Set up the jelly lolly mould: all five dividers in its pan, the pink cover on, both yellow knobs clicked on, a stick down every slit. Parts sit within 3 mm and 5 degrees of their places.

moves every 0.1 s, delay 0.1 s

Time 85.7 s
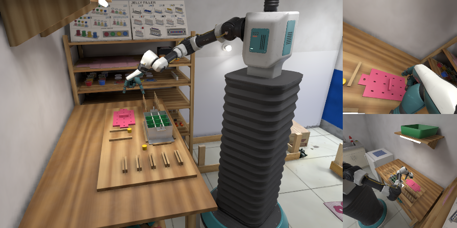C524 R443607582499600500401499516071t515488623i515606624m506543574r490540566l478539559e528549634

hold
hold
hold
R503499494
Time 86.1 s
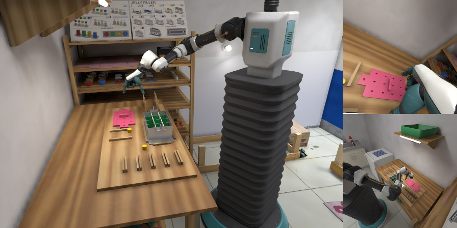C524 R443607583500600500401500516071t515488623i515606624m506543574r490540566l478539559e528550634

R505500489
R508503482500499500500
R510504478
R509504479
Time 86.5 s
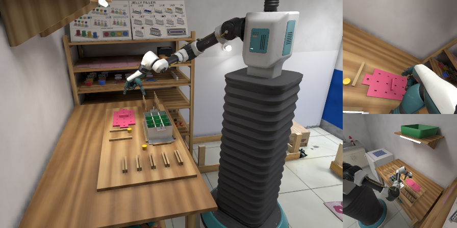C524 R445608579500600500401500515071t515488623i515606624m506543574r490540566l478539559e530558631

R507502484
R504501491
hold
hold
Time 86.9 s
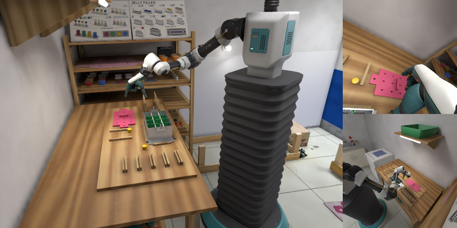C524 R447610573500600500401500515071t515488623i515606624m506543574r490540566l478539559e533569624

hold
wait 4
R495500504500497500500t500507502i500492502
R488503509500494500500t500513503i500485504m500500499r500500499
R477507518500490500500t500508501i500492501m500501500r500500501
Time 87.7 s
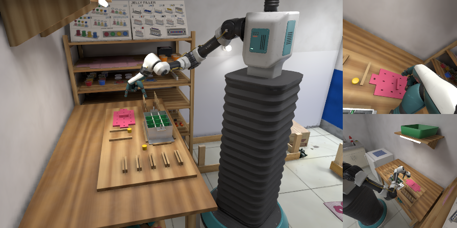C524 R447610573500600500401500514070t515489623i515604624m506543574r490540566l478539559e533569624

R470511524500487500500t500510502i500490502m500500499r500500499
R463513529500484500500t501519502i501481501m500500497r500500497l501501498
R462515529499483500500t500501500i500498500m500499500r499500500l501500500
R470516523499485500500t500507500i500494500m500500498r500500499l500501499
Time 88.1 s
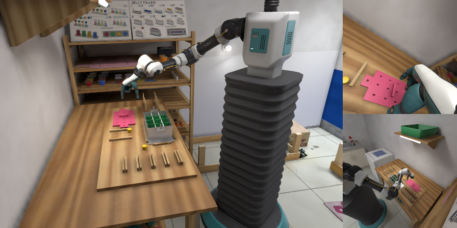C524 R438614580500600500400500500052t515500626i515592627m506544574r490540565l478539559e530564626

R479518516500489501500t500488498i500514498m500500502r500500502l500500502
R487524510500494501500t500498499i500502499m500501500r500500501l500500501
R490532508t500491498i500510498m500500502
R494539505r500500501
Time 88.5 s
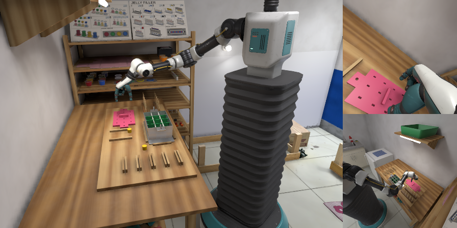C524 R426622590501600500402501482050t515502626i515591626m506544573r490540565l479539559e527567619

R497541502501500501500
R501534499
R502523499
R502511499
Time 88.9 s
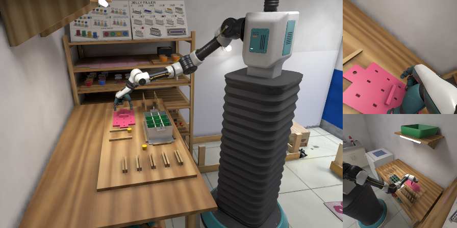C524 R424638591501600500402501481057t515498624i515596625m506543574r490540566l479539560e526574608

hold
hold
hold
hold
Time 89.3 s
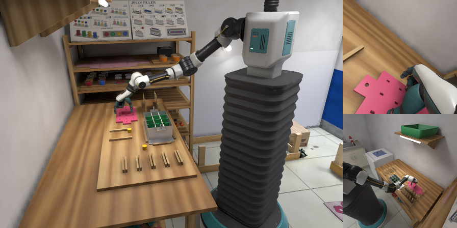C524 R424641591500600500402500481057t515498624i515596625m506543574r490540566l479539560e526575606

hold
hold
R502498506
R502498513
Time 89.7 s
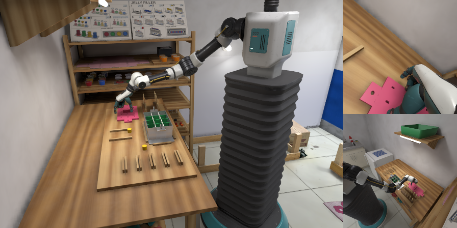C524 R424641591500600500402500481057t515498624i515596625m506543574r490540566l479539560e526575606

R503498522
R505498527
R505498530
R505497529
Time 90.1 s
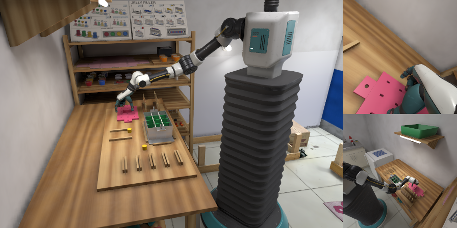C524 R424641598500600500402500481057t515498624i515596625m506543574r490540566l479539560e526573610

R504497525
R503497518
R503498509
R502498503
